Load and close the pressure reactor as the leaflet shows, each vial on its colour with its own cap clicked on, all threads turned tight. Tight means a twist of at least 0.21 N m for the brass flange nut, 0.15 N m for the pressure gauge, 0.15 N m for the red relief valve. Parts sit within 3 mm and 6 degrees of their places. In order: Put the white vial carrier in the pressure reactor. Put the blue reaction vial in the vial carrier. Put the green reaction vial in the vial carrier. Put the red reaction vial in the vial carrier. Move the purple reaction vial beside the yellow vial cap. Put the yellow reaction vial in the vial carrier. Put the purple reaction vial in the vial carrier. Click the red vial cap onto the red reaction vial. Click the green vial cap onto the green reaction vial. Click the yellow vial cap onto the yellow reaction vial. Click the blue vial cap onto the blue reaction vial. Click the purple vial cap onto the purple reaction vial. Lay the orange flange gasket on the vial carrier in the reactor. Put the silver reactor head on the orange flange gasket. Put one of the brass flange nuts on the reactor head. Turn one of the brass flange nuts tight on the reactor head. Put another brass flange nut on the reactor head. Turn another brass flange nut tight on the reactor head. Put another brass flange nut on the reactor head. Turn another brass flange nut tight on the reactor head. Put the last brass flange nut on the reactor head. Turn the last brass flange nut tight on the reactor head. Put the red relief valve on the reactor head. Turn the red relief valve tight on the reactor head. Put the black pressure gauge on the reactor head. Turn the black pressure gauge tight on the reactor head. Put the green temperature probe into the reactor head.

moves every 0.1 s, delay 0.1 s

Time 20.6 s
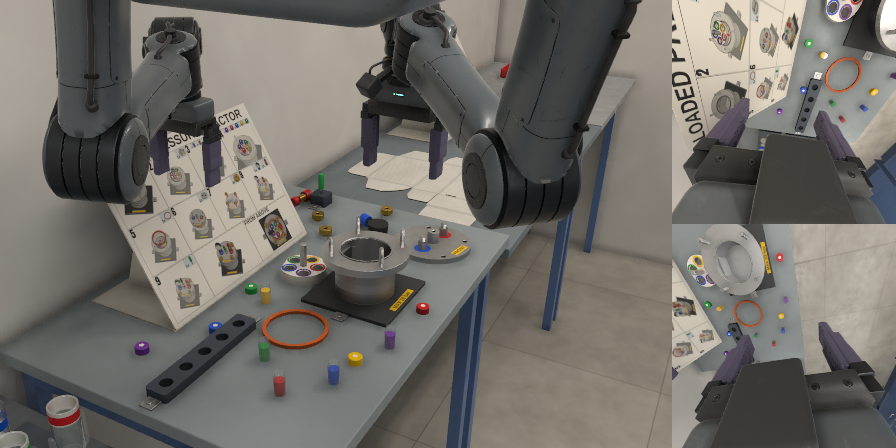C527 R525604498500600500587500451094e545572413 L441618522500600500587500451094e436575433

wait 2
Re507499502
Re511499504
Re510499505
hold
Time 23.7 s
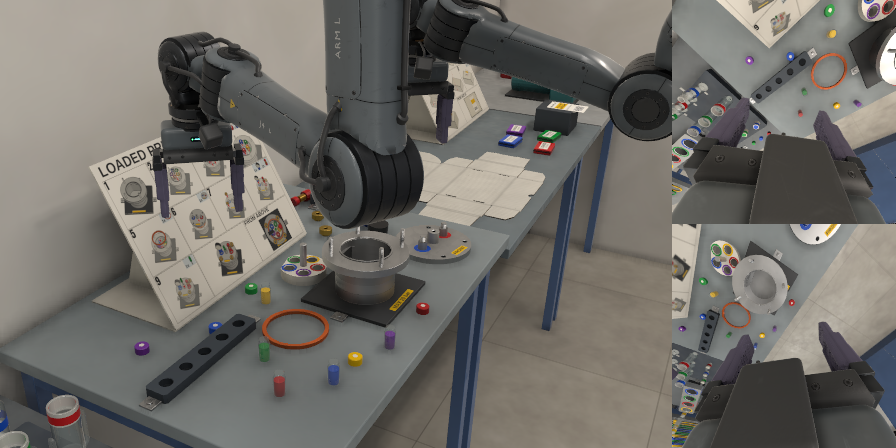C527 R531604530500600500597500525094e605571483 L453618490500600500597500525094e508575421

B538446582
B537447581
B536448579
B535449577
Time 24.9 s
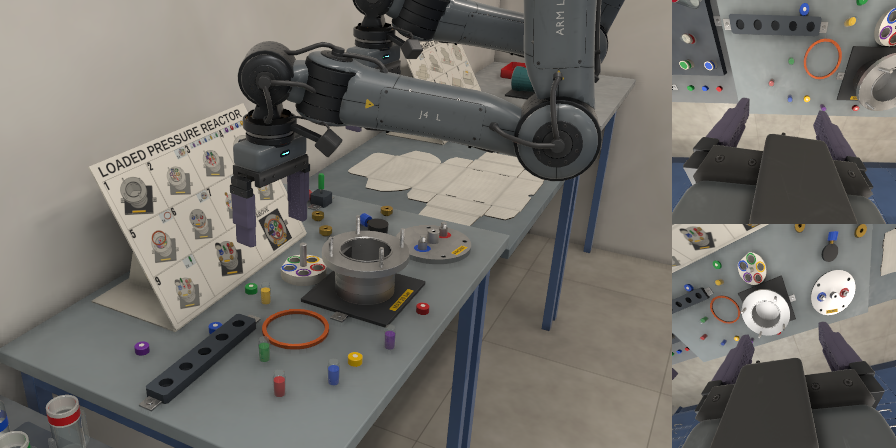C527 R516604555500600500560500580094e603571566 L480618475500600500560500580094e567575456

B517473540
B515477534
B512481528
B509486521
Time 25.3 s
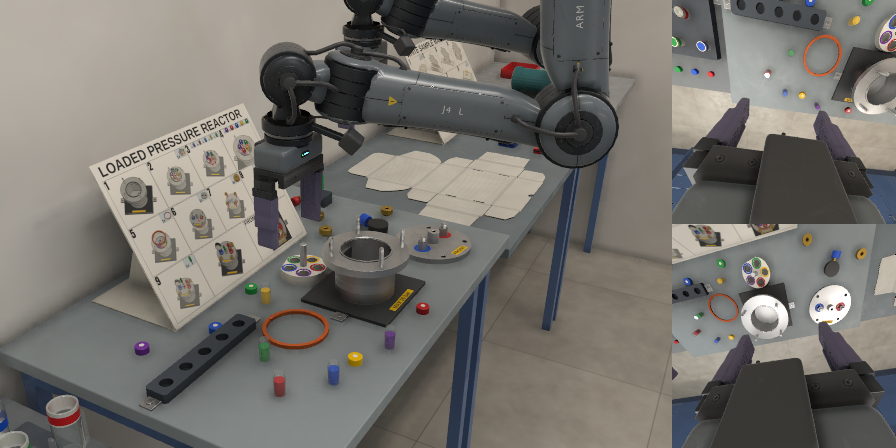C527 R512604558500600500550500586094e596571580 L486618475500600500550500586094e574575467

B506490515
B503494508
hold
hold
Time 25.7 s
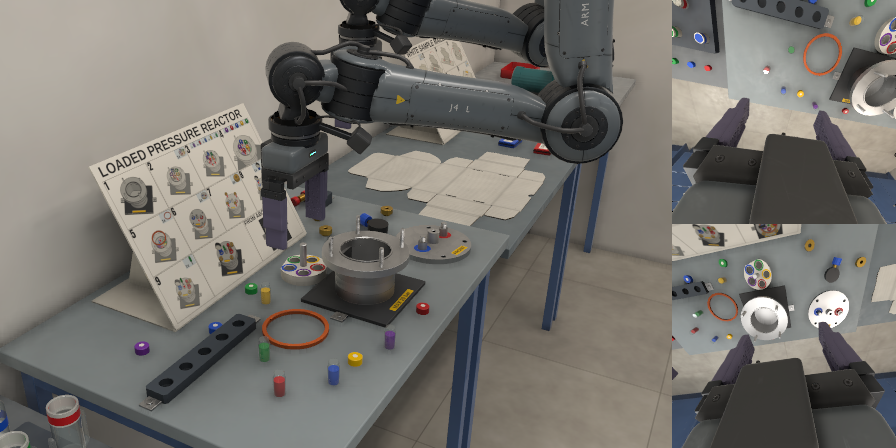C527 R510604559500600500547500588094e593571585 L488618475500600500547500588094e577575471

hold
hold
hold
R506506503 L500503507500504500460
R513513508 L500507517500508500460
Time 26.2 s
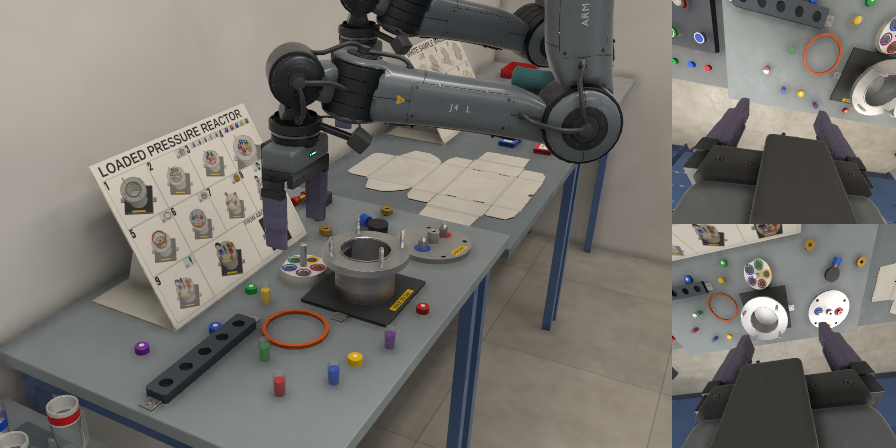C527 R510604559500600500547500588094e593571585 L488618474500600500547500588094e577575471

R524524516 L500513532500515500460
R533533522 L499517544500522500500
R541534526 L500520552500526500460
R545530528 L500521555501527500460
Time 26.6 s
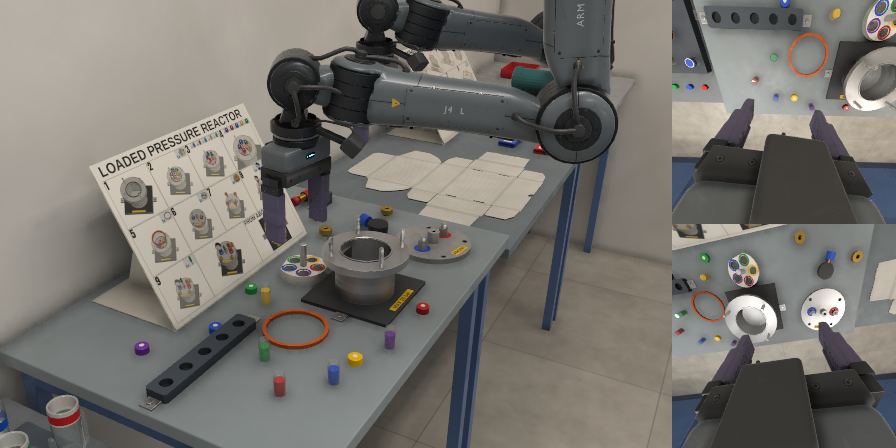C527 R520614565500600500547500588094e605575588 L487623487500600500566500575074e576575472

R548522530 L499522556501527500472
R551513532 L499522557500527501500
R552503533 L499521556500528501500
R552495533 L499521555501528500500
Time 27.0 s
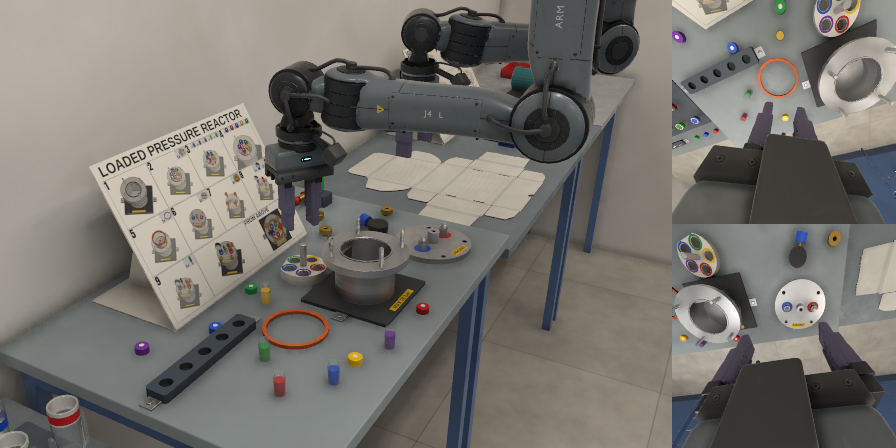C527 R539623577500600500547500588094e630576593 L487632509500600500589500547032e569576474

R551488533 L499522556501527500500
R551485533 L499524555501526500500
R551485532 L499526551501525500500
R550485531 L499526545501522500500
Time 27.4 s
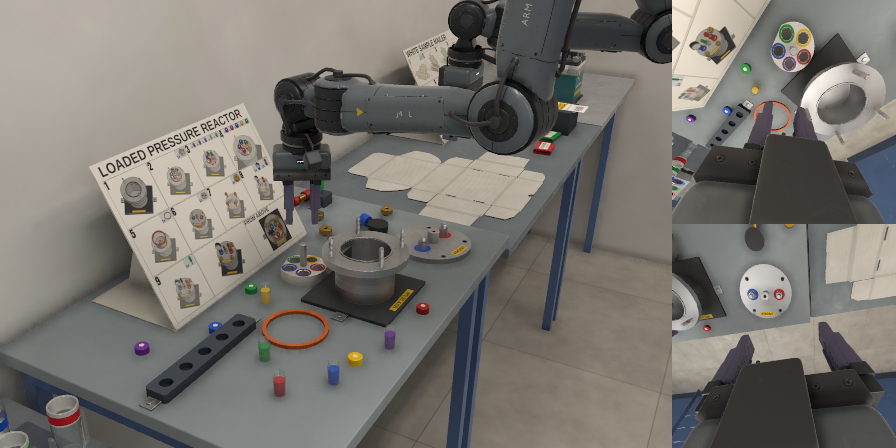C527 R562620592500600500547500588094e654570592 L487642534500600499600500506032e557576482

R545486528 L499525531500515500500
R537489523e524485478 L500523516500508500500
R526493516 L500517505501503500500
R517496510 L500511501
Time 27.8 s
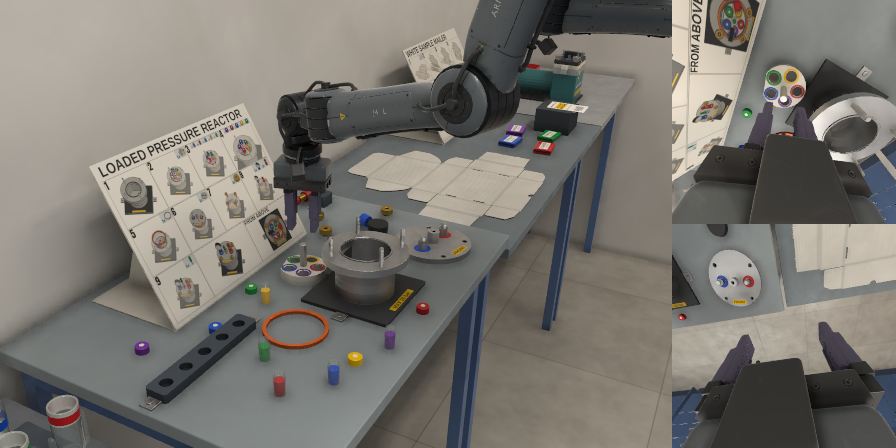C527 R585613606500600500547500588094e670562582 L487655551500600499597500476032e547574490

R509497506 L499506500
R505499503 L499503500
R502500502
hold
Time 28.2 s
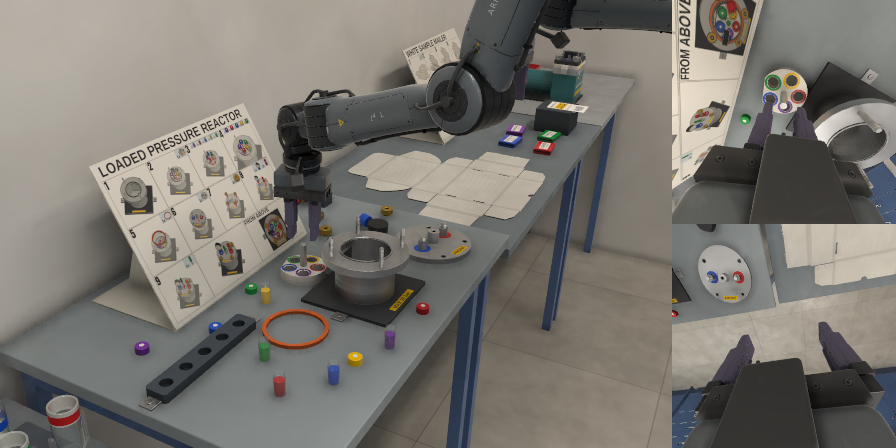C527 R590611610500600500547500588094e672560577 L487658551500600500597500476032e546573490

hold
hold
L500506500
L500512500
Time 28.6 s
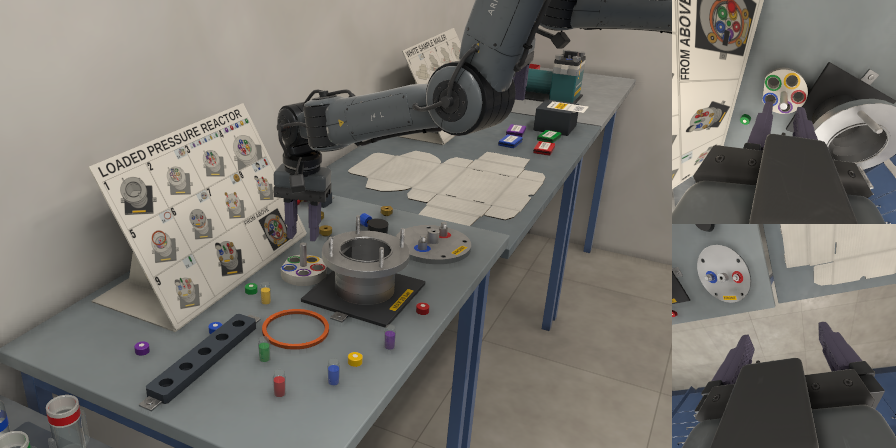C527 R590611610500600500547500588094e672560577 L487658551500600500597500476032e546573490

L500515501
L500516501
L500513501
L499508500
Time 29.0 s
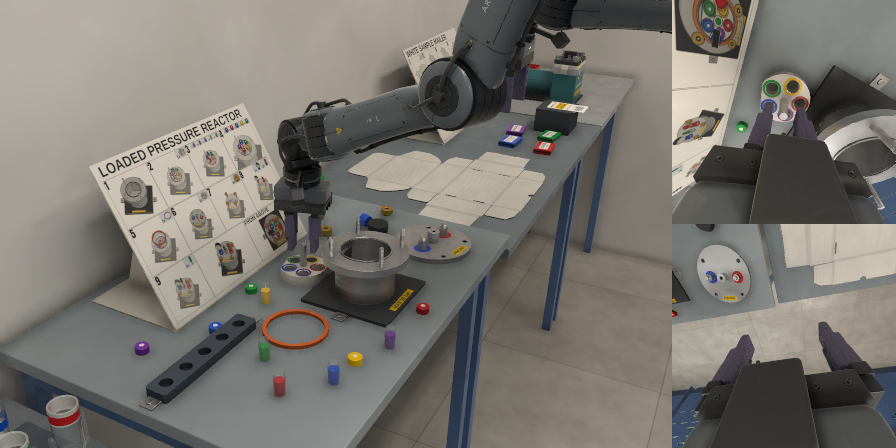C527 R590611610500600500547500588094e672560578 L487665552500600500597500476032e544572492

L500505500
L500503500
hold
hold
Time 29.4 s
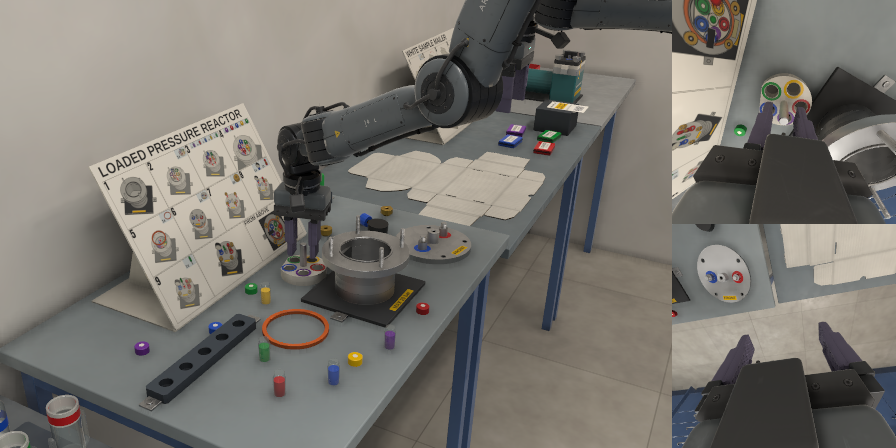C527 R590611610500600500547500588094e672560578 L486667552500600500597500476032e543572493

L500500500499501501468
hold
L500500500500500500500
hold
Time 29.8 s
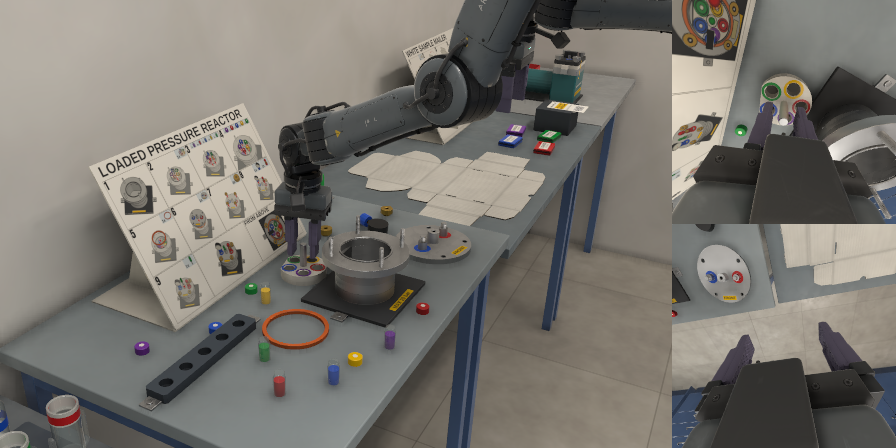C527 R590611610500600500547500588094e672560578 L486667552499600499597500475032e542572493

hold
hold
hold
hold
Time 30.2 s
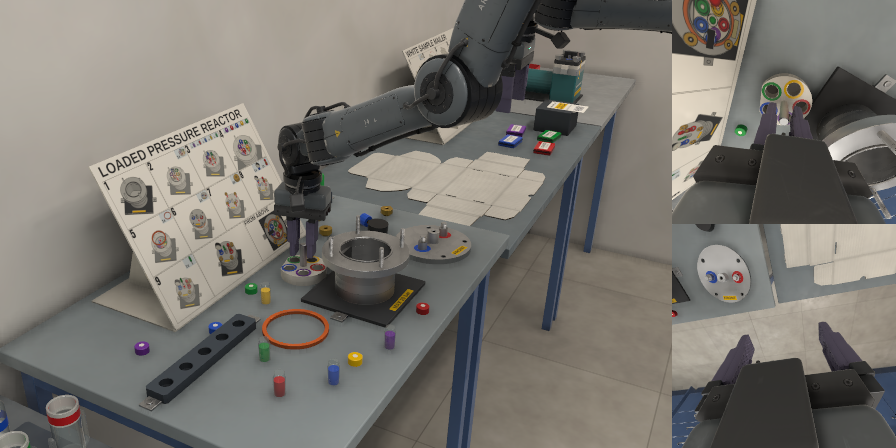C527 R590611610500600500547500588094e672560578 L486667552500600500597500475015e542572493

hold
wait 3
L500491500
L500479500
L500463501
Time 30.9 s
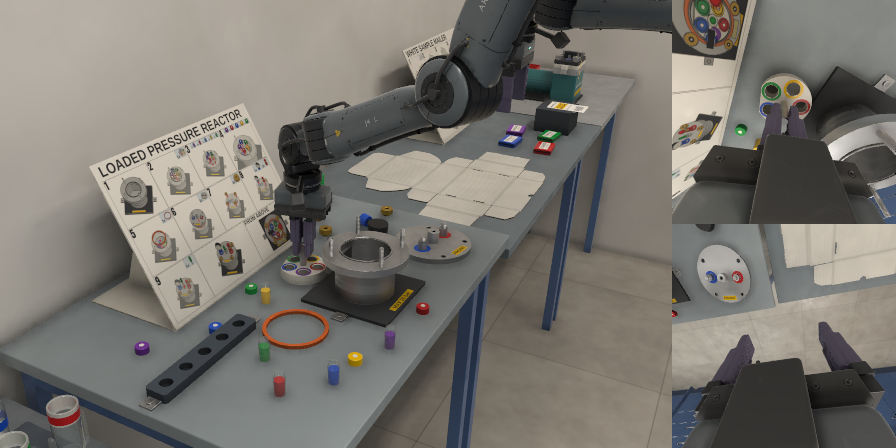C527 R590611610500600500547500588094e672560578 L487666552500600500597500475012e543572493

L501449500
L508443495500502500500
L518446489500504500500
L532458481500508499500
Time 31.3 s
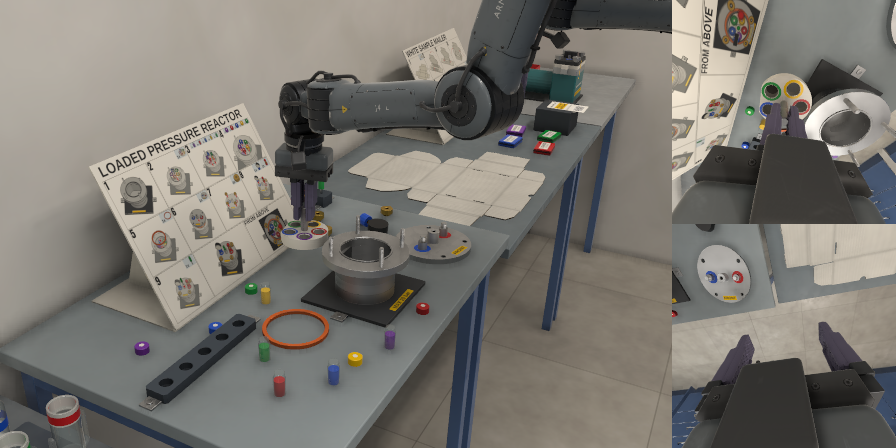C527 R590611610500600500547500588094e672560577 L488645551499600500597501474012e550575487

L543470474500511499500
L548485471499511500500
L545498473499511500500
L532512481500508499500
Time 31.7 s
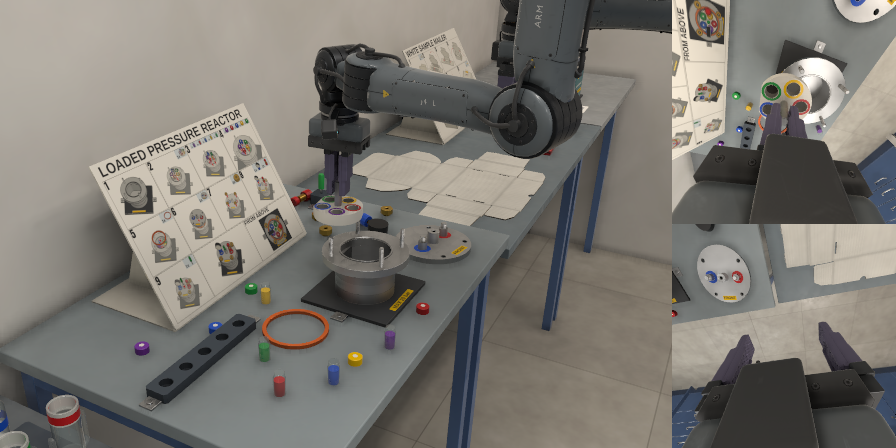C527 R590611610500600500547500588094e672560577 L505631541499600500592501461012e568576476

L518521489500504499500
L508519496500502500500
L503512499
L500507500
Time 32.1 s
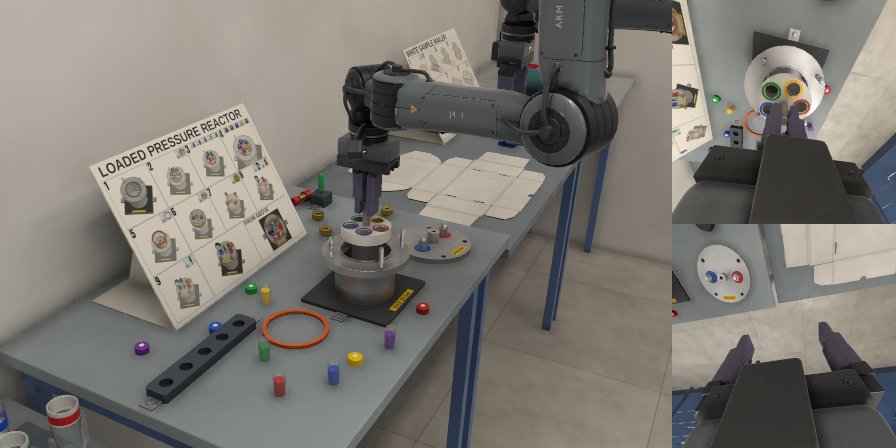C527 R590611610500600500547500588094e672560578 L515638535500600500588500453012e573575467

L499503500
hold
L500500500
hold
hold
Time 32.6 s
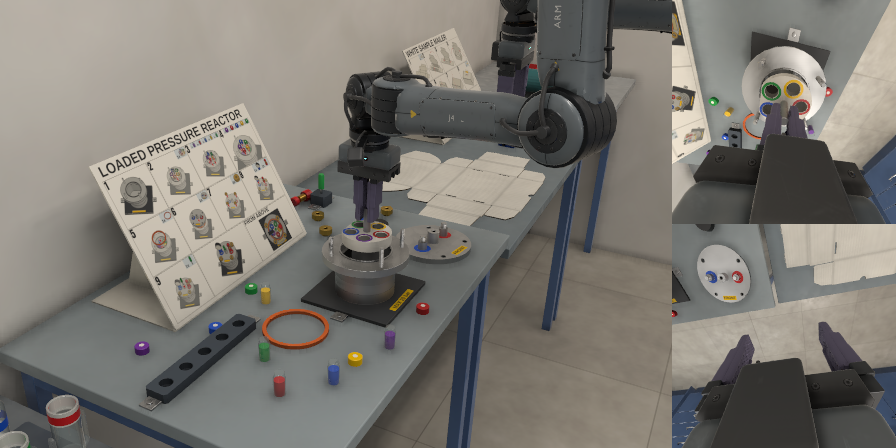C527 R590611610500600500547500588094e672560578 L515641535500600500588500453012e573575467

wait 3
L499504500
L499508500
L499508500
L500507500
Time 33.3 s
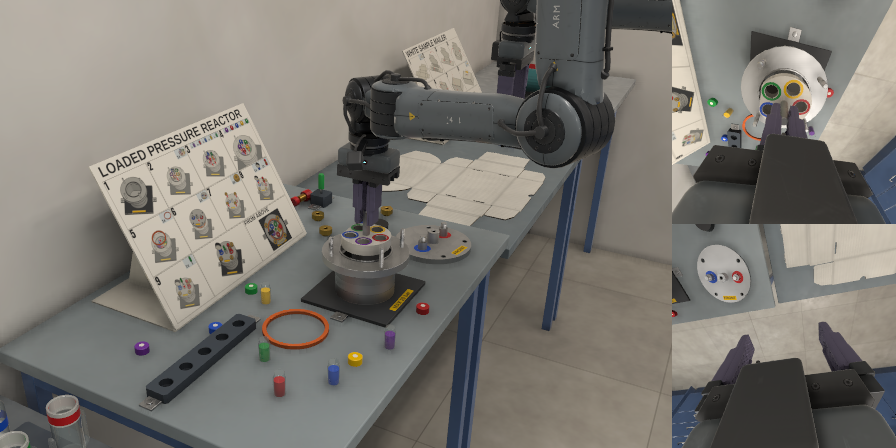C527 R590611610500600500547500588094e672560578 L515643535500600500588500453012e572575467

L501505500
hold
L500500500
hold
hold
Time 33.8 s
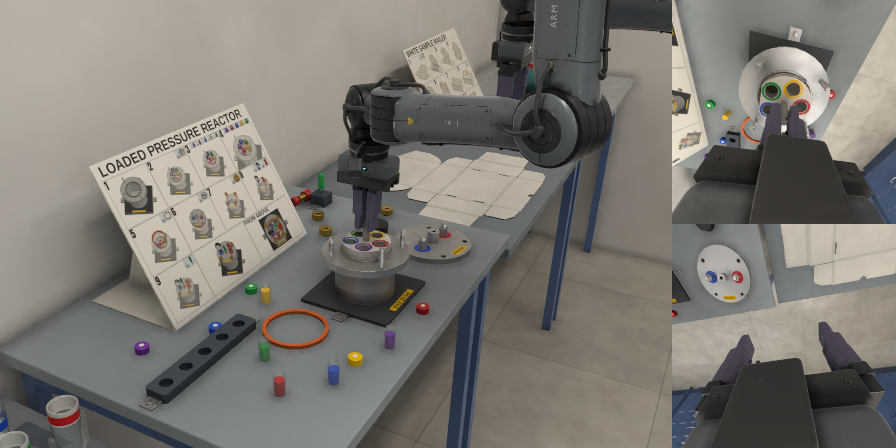C527 R590611610500600500547500588094e672560578 L515645535500600500588500453012e571576466

hold
L500506500
L500513500
L500519500
L499522500e496500502
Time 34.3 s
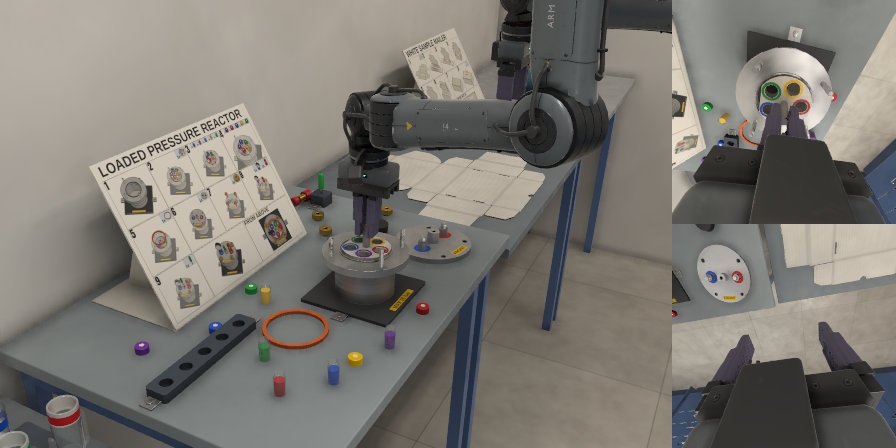C527 R590611610500600500547500588094e672560578 L515649535500600500588500453012e570576466

L499521500e497500503
L501517500e495500502
L499512499e495501501
L500508500e497501502
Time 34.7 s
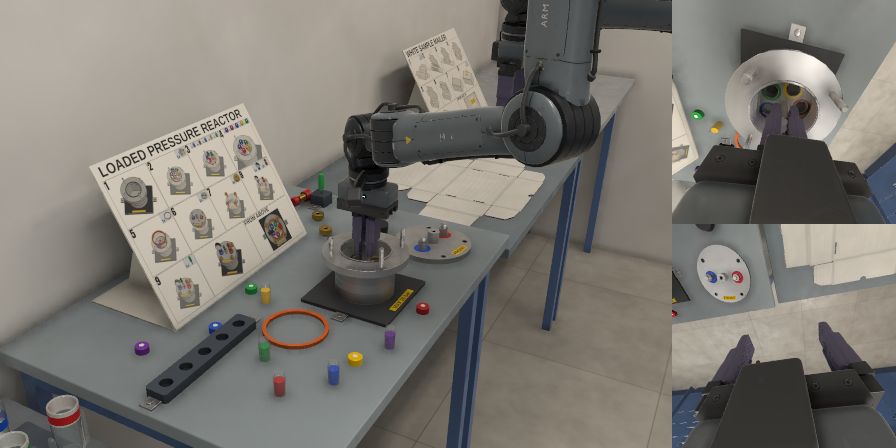C527 R590611610500600500547500588094e672560577 L515658535500600500588500453012e567576467

L500504501e499500501
L500502500e499500501
Le499500501
hold
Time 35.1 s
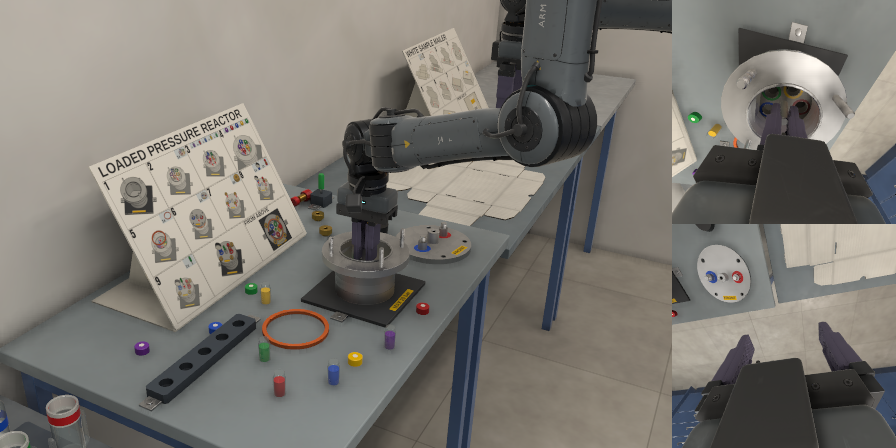C527 R590611610500600500547500588094e672560577 L515660535500600500588500453012e567576467

hold
hold
L500501500500501500510
hold
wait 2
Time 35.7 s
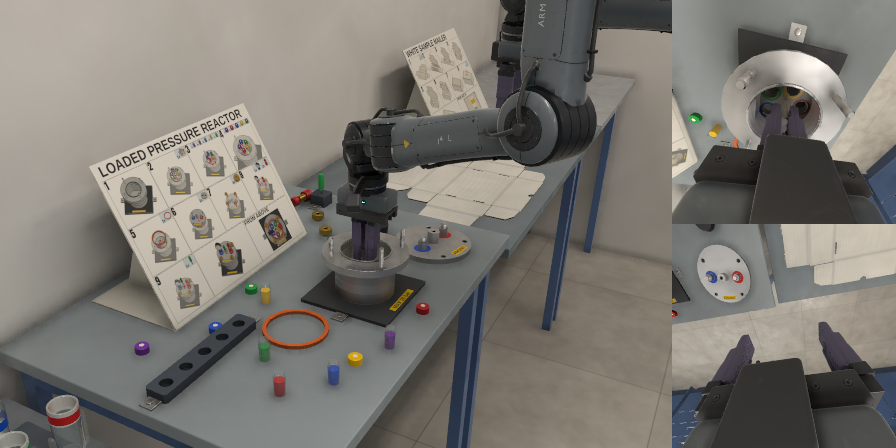C527 R590611610500600500547500588094e672560577 L515660535500600500588500452012e566576467

hold
hold
hold
hold
L500495500
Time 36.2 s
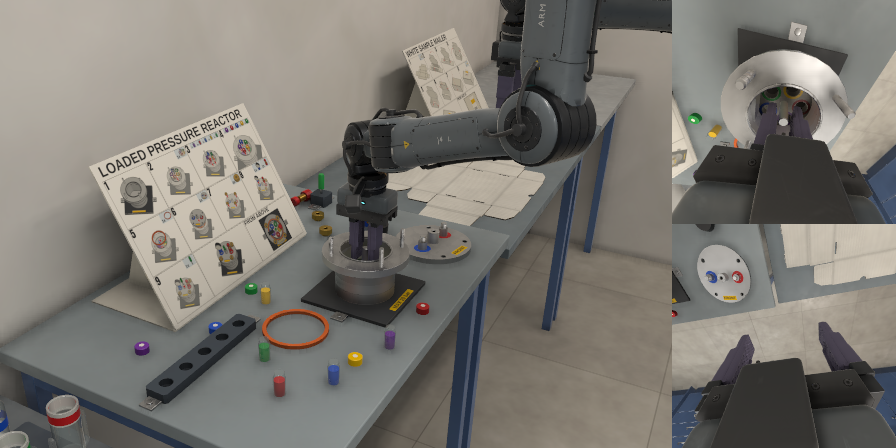C527 R590611610500600500547500588094e672560577 L515660535500600500588500452022e566576467

L500487500
L500478498500499500512
L499468495500497499500
L497466484500493499500
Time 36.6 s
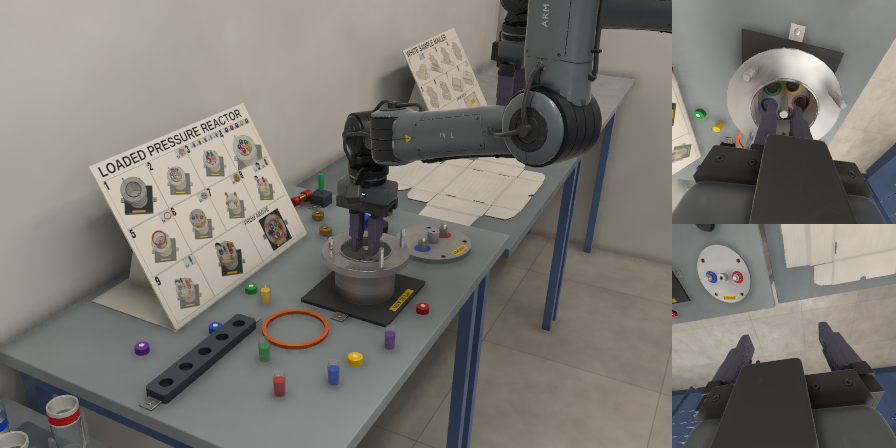C527 R590611610500600500547500588094e672560577 L515655535499600500588500453022e568575466

L494471468500486500500
L492483453500480500500
L490498445500476500500
L489510442499475500500
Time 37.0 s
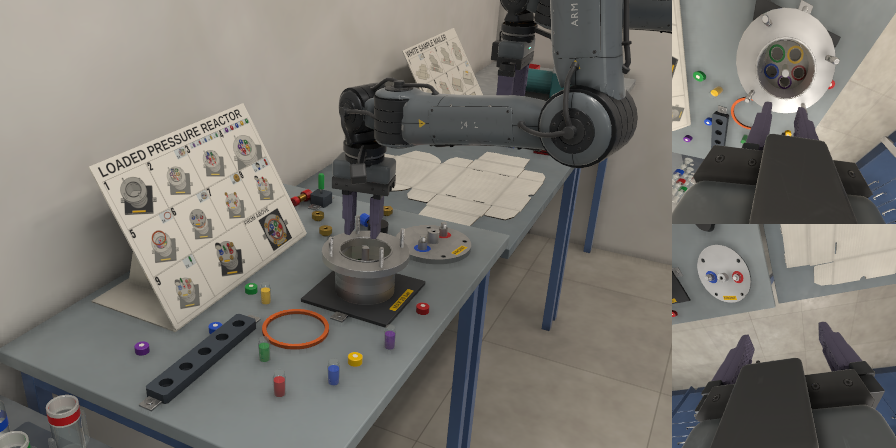C527 R590611610500600500547500588094e672560577 L512643522500600500596500471034e580574464

L488518442499475500500
L488521443500475500500
L489521443500475500500
L489521444499475501500
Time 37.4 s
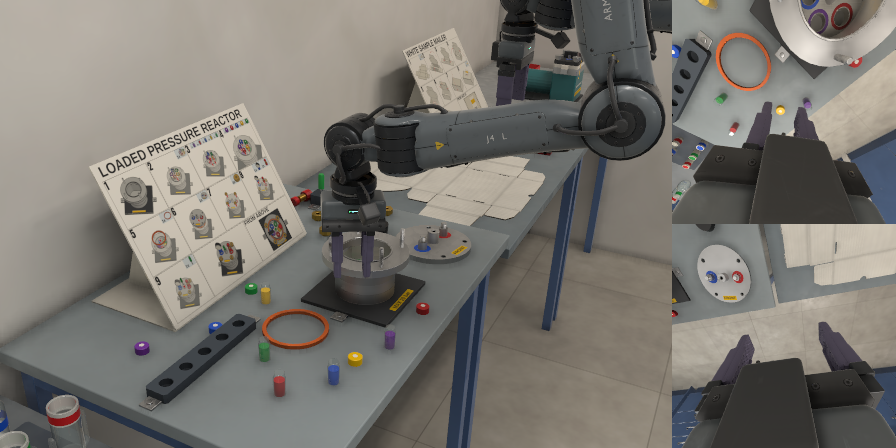C527 R590611610500600500547500588094e672560577 L507649496501600501600499510034e589572467

L489520446499476501500
L490518454499480500500
L493515468500486500500
L495513480500491501500
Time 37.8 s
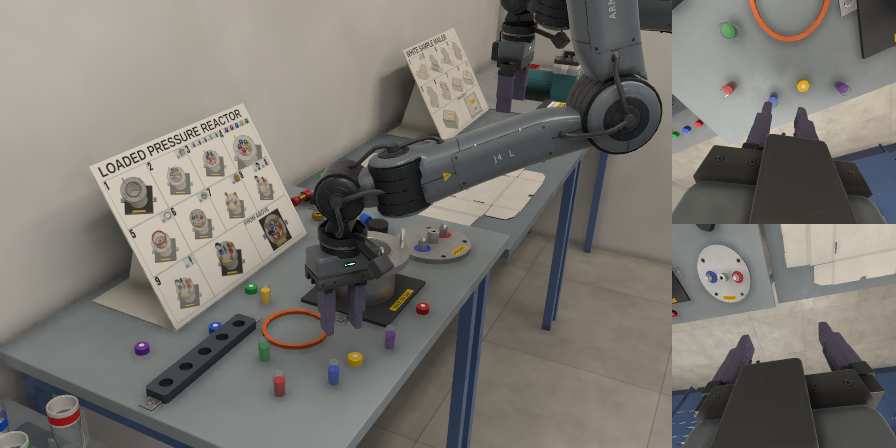C527 R590611610500600500547500588094e672560577 L504657475500600500591500541034e588573473

L498511491
L499508497499499500500
L500505500
L500502500
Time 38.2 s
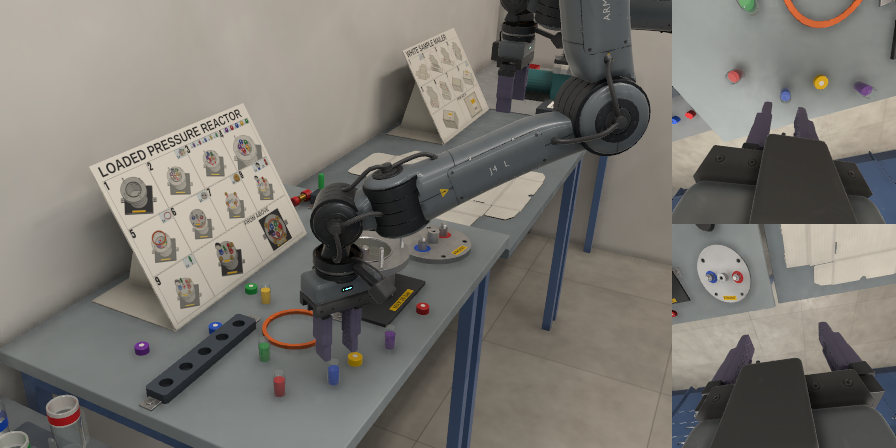C527 R590611610500600500547500588094e672560577 L502663467500600500586500551034e585574474

hold
hold
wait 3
L500507501
L500513501
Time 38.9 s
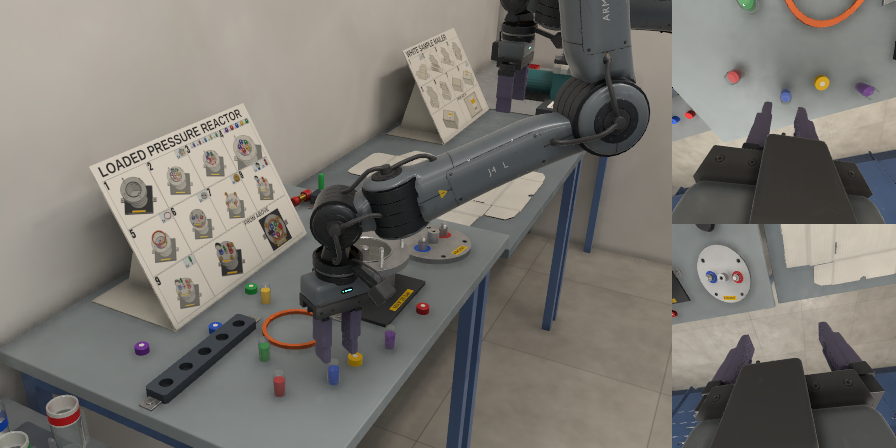C527 R590611610500600500547500588094e672560577 L502664467500600500586500551034e585574473

L500513501
L500511501e497501502
L500507500
L500504501
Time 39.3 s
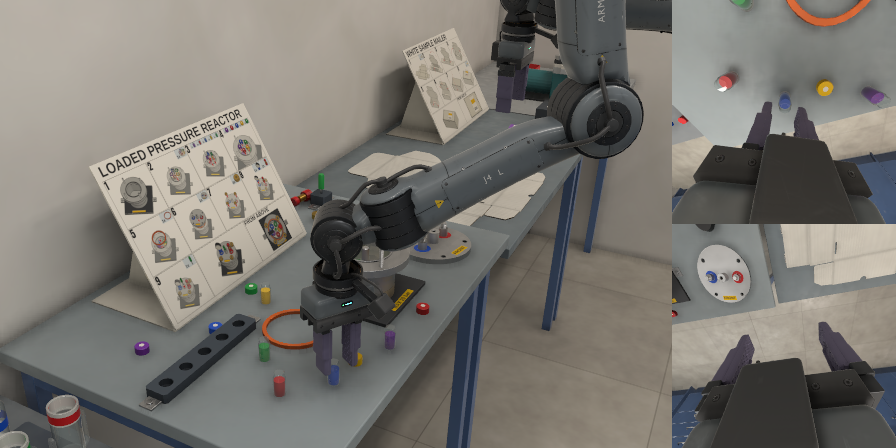C527 R590611610500600500547500588094e672560577 L502669468500600500586500551034e583574473

hold
hold
L500500500500500500475
hold
hold
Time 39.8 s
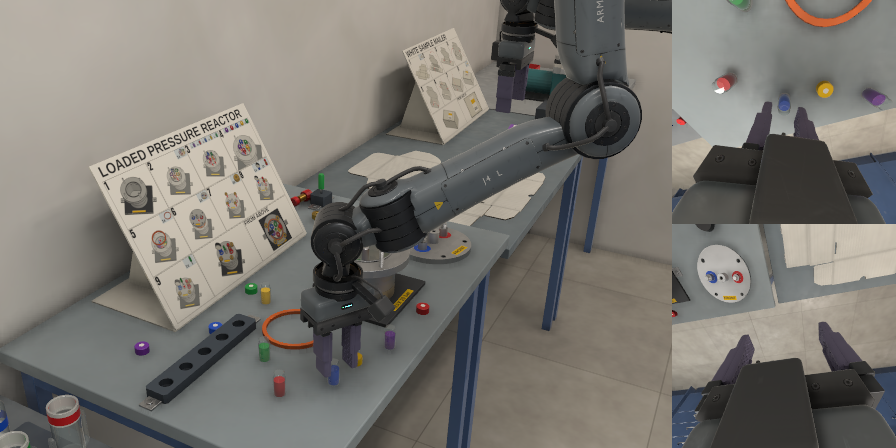C527 R590611610500600500547500588094e672560577 L502670468500600500586500551034e582574473

hold
hold
hold
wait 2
L500495500
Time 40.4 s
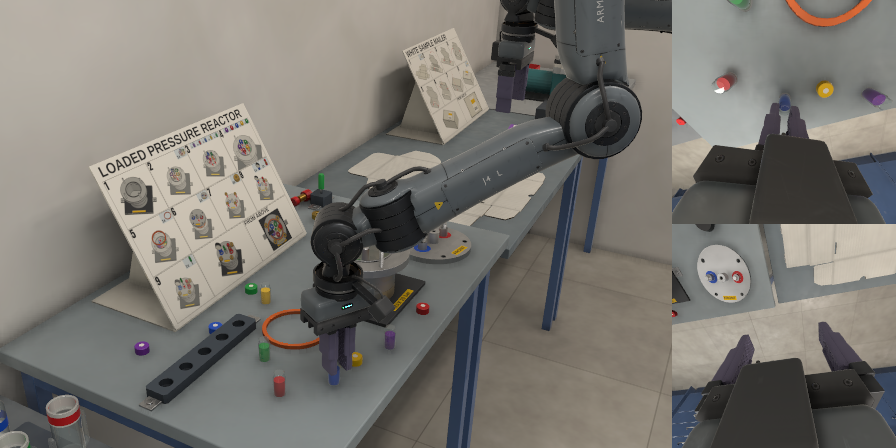C527 R590611610500600500547500588094e672560577 L502670468500600500586500551015e583574473

L500490499
L500489500
L500489500
hold
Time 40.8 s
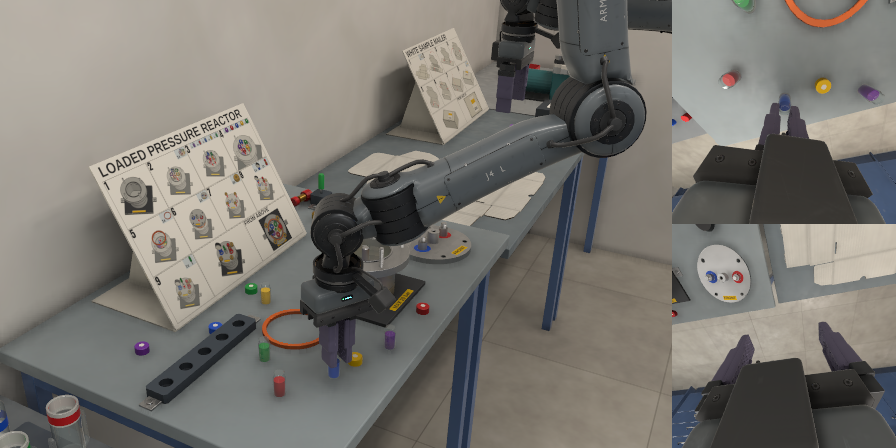C527 R590611610500600500547500588094e672560577 L502666468500600500586500551015e584574473

L500498500
hold
hold
hold
L499499502500499500500
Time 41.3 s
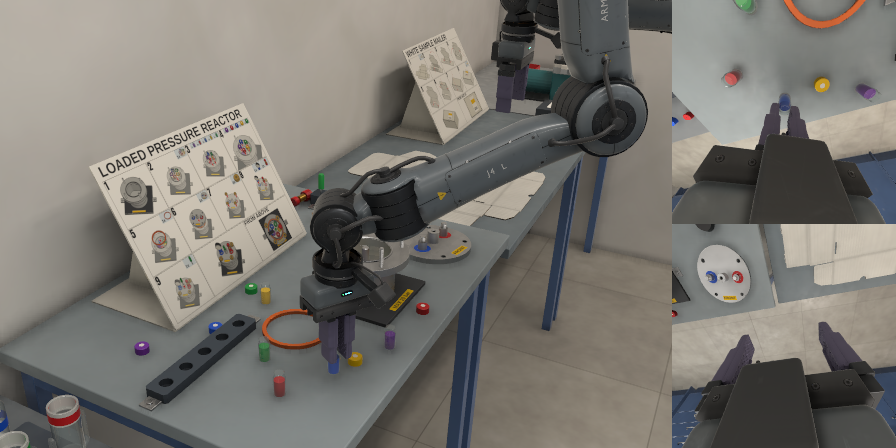C527 R590611610500600500547500588094e672560577 L502665468500600500586500551015e584574474

L496496507500497501500
L491492515500494501500
L487488523500491501500e494501496
L483484530500488501500e491502493
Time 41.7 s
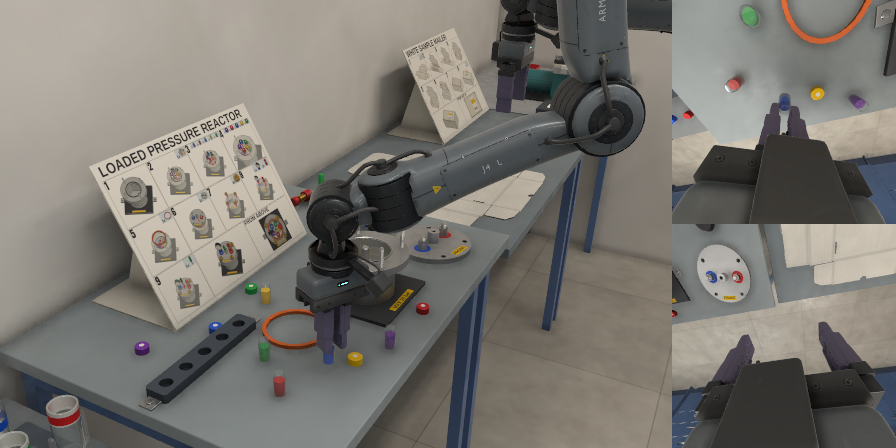C527 R590611610500600500547500588094e672560577 L499662473499600500582501557015e584574475

L484481535500486501500e490502496
L485477542500484501500e490502498
L489475547500482501500e489502497
L494473549501480501500e489502496
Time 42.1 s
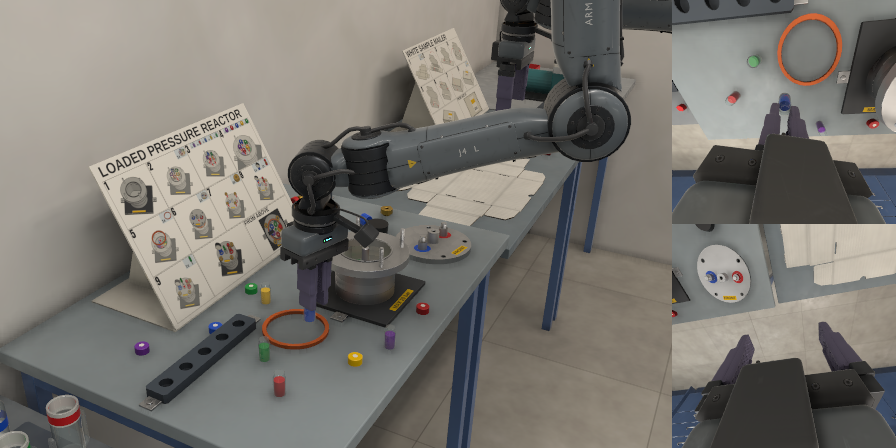C527 R590611610500600500547500588094e672560578 L493655487498600499570502572015e580575472

L500472551501479501500
L506472551501479501500
L512474549502479500500
L518476544502479499500
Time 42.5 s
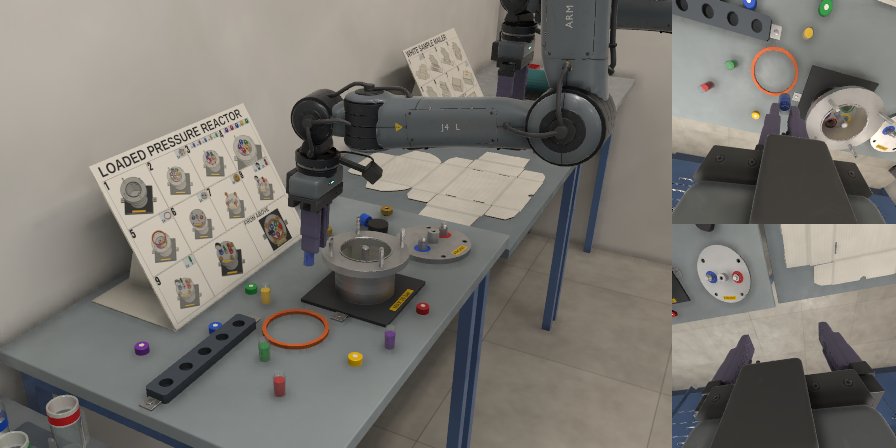C527 R590611610500600500547500588094e672560578 L493641512496600499540503592015e575575469

L522478539501481499500
L523481533501483498500e494500497
L523484526501485498500e498500500
L522487521501487498500
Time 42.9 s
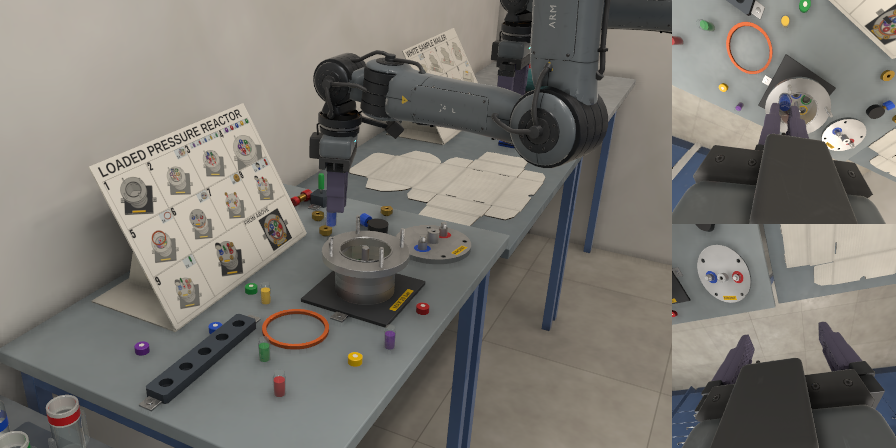C527 R590611610500600500547500588094e672560578 L503631528498600500512501599015e570576467

L518491515500490498500
L512494510500494499500
L506497505500497500500
hold
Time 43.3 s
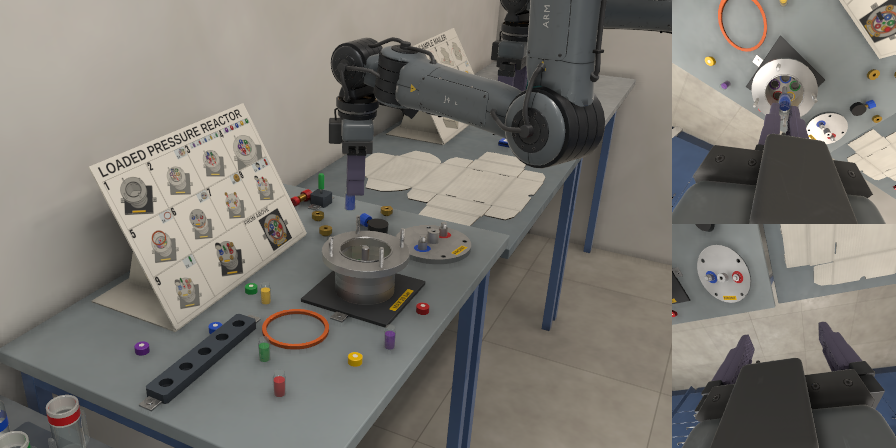C527 R590611610500600500547500588094e672560578 L510628534500600500500500600015e569576466

hold
hold
hold
L500509500
L500519500
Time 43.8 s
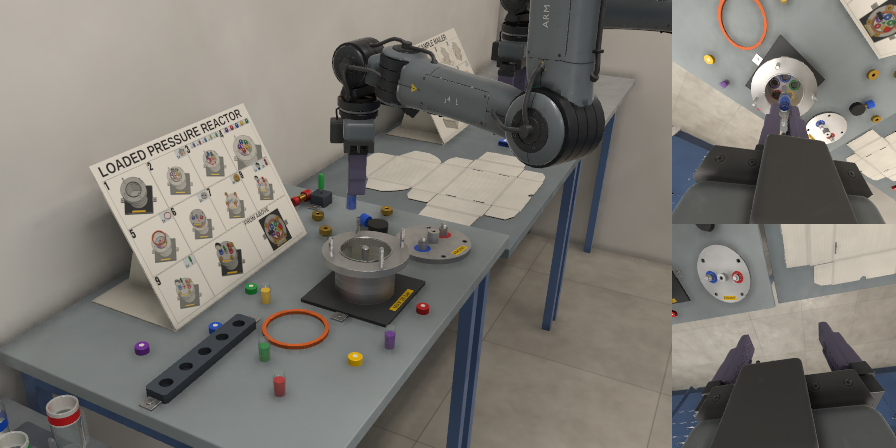C527 R590611610500600500547500588094e672560578 L510628534500600500499500600015e568576466

L501528500
L500531500
L500525500
L500516500
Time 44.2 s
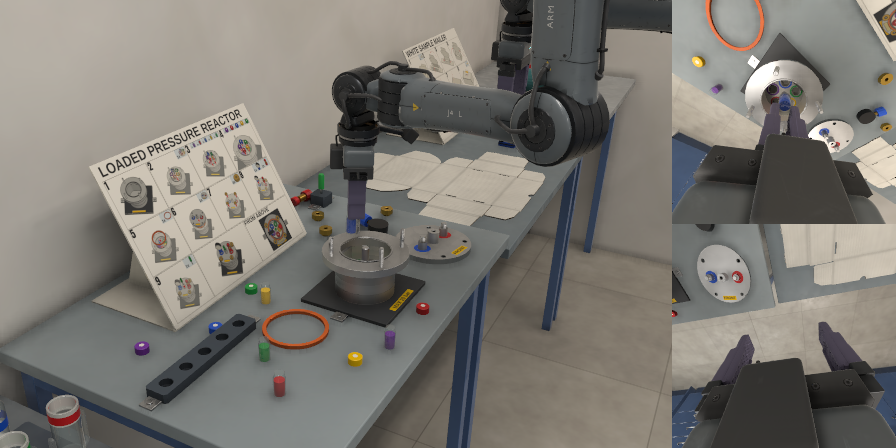C527 R590611610500600500547500588094e672560578 L510640534500600500499500600015e571576469

L500509500
L500505500
hold
hold
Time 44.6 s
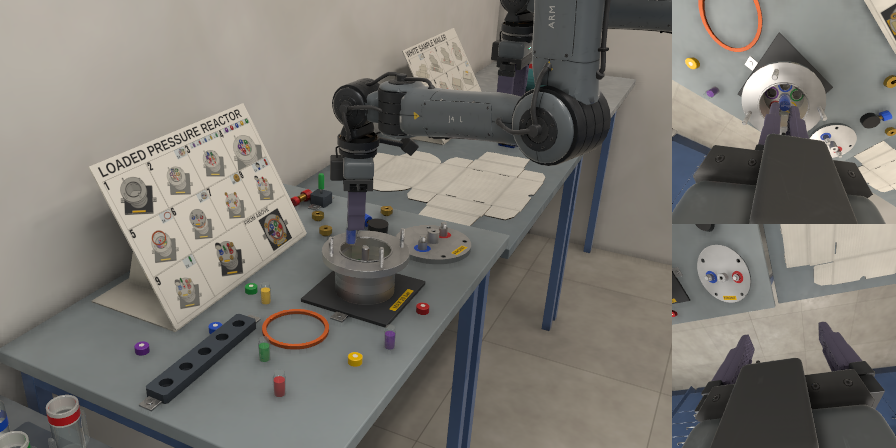C527 R590611610500600500547500588094e672560578 L510644534500600500499500600015e572576470

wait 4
L499506500
L499514500
L500520501501499499500
L500523500
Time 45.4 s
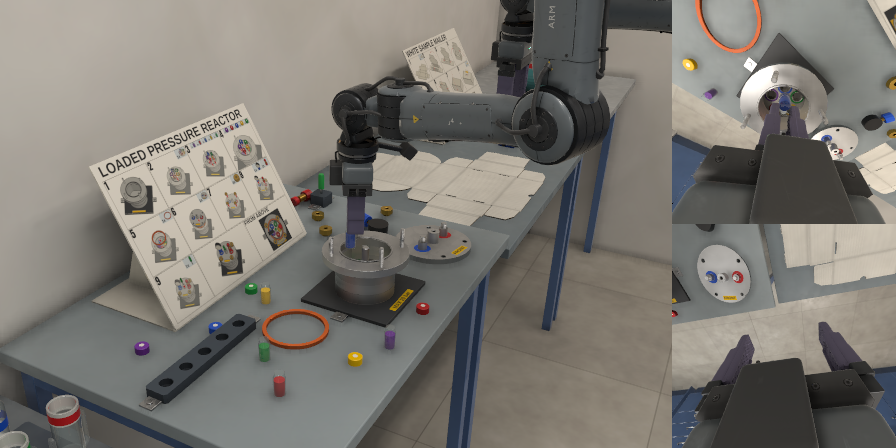C527 R590611610500600500547500588094e672560578 L510647534500600500499500600015e572576471

L500522500
L499519500
L500515500
L501512500
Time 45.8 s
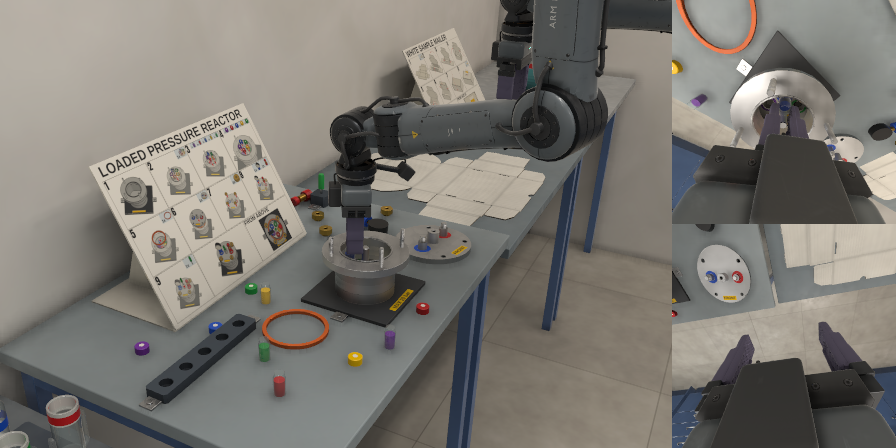C527 R590611610500600500547500588094e672560578 L510657535501600500498500600015e573576475

L500510500
L500508500
L500505500
hold
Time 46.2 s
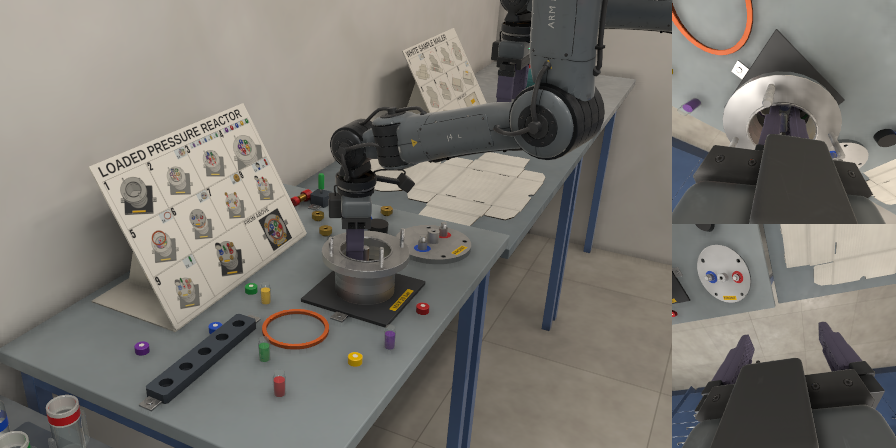C527 R590611610500600500547500588094e672560578 L510661535501600500498500600015e572576477

L499501500
hold
hold
hold
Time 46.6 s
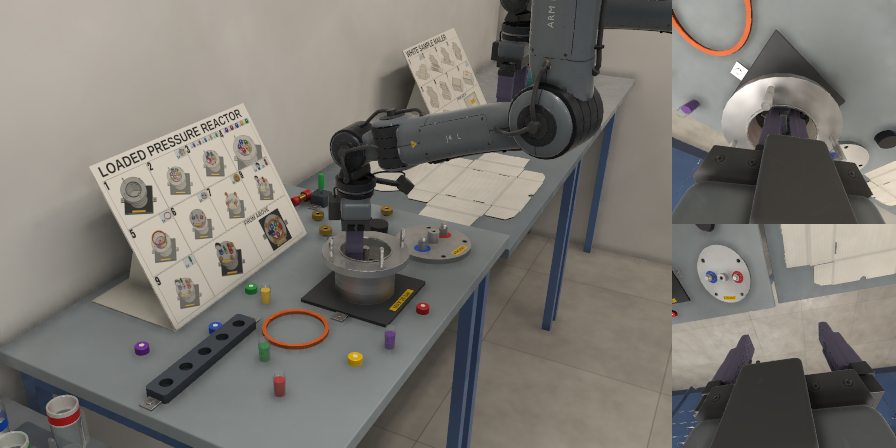C527 R590611610500600500547500588094e672560578 L510662535501600500498500600015e572576477

L501500500500500500510
L501500500500500500503
L500496500
L500489500
L500479499500500500519
